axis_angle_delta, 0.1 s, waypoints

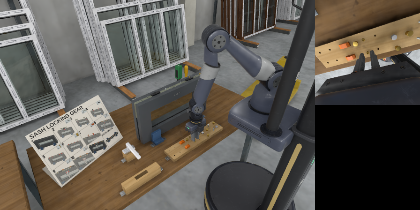R 249 307 794, -1 -1 -100, 0 -100 1, 19. Base. Camera -336 953 1629, 67 -47 -57, -60 -80 -6

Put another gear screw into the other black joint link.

position: 0.0 0.0 -1.3; rotation: -0.39 -0.51 -0.77 0.4; gripper: 1.8
base: 0.0 0.1 0.0
